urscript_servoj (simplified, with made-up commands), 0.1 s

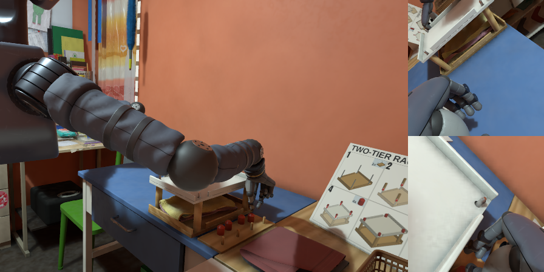R joints 50 57 -56 83 63 -50 11, 621 -374 57, 0 0 -100, 98 19 0, 11, tips 13 32 123, 26 57 127, 4 61 126, -10 40 65, -22 39 58. L joints 71 42 -78 82 107 -65 -58, 555 144 97, 0 0 -100, -1 100 0, 36, tips 15 -22 124, 21 -72 125, 4 -72 125, -12 -73 122, -27 -74 109. Torso joints 675. Base. Camera -139 -875 432, 70 69 -18, 71 -70 7
right: servoj([0.8688, 1.0009, -0.9739, 1.4400, 1.1009, -0.8678, 0.2000])
right: rq_move(225)
right: set_thumb([0.013, 0.032, 0.123])
right: set_index([0.026, 0.057, 0.127])
right: set_middle([0.004, 0.061, 0.126])
right: set_ring([-0.010, 0.040, 0.065])
right: set_little([-0.022, 0.039, 0.058])
left: servoj([1.2337, 0.7259, -1.3601, 1.4297, 1.8638, -1.1278, -1.0158])
left: rq_move(161)
left: set_thumb([0.015, -0.022, 0.124])
left: set_index([0.021, -0.072, 0.125])
left: set_middle([0.004, -0.072, 0.125])
left: set_ring([-0.012, -0.073, 0.122])
left: set_little([-0.027, -0.074, 0.109])
set_torso([0.675])
set_base([0.000, 0.000, 0.0000])

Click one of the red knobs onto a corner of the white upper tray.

right: servoj([0.8639, 1.0182, -0.9687, 1.4331, 1.1886, -0.8543, 0.0688])
right: rq_move(194)
right: set_thumb([0.013, 0.027, 0.123])
right: set_index([0.026, 0.067, 0.127])
right: set_middle([0.005, 0.065, 0.126])
right: set_ring([-0.010, 0.041, 0.066])
right: set_little([-0.022, 0.039, 0.060])
set_base([0.000, 0.000, -0.0001])
